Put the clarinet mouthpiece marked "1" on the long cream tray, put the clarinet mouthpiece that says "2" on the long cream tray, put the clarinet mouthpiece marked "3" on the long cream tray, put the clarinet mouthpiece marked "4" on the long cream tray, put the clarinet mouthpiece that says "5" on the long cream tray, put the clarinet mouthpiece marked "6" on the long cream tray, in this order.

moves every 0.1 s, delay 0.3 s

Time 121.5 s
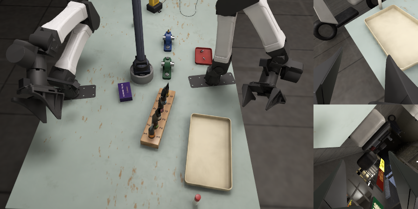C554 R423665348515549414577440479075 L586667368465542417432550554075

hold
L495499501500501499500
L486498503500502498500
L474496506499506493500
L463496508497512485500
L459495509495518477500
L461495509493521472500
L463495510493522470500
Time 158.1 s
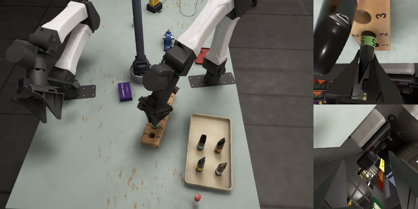C554 R423665348515549414577440479075 L499677358460576449576497435020

L548487498500494499500
L558493496499492500500
L563499497500491499500
L566503498500490499500
L566505498501490499500
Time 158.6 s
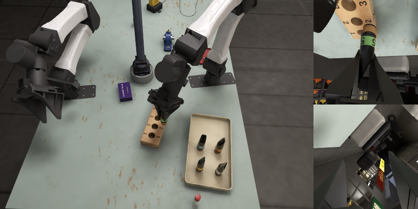C554 R423665348515549414577440479075 L510669358463577447579496439020

L566506498501490499500
L566506497501490499500
L564507498500491499500
L557512498500492499500
L546517499501494499500
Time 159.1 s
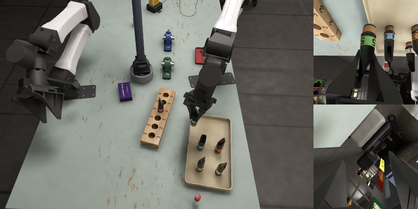C554 R423665348515549414577440479075 L538670357473578443587495452020

L532518499
L519515499500498500500
L509510499
L503506499500499500500
hold
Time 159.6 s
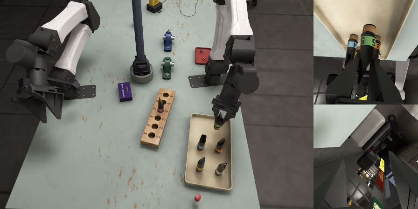C554 R423665348515549414577440479075 L559676356480579442592494460020

hold
L502505499
L501510499
L501513499
L501513499
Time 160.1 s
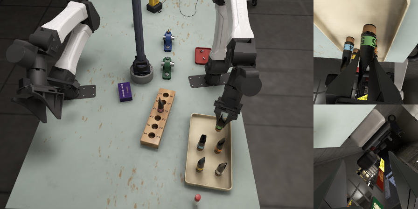C554 R423665348515549414577440479075 L560678356480579441592494461020

L501511499
L500509499
hold
L501503499500500500520
hold
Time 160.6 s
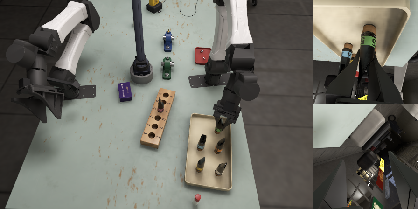C554 R423665348515549414577440479075 L560682356481579442592494461020

hold
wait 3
L501493504499500500500
L502483507
L502469515499502500500
L500459520499504500500
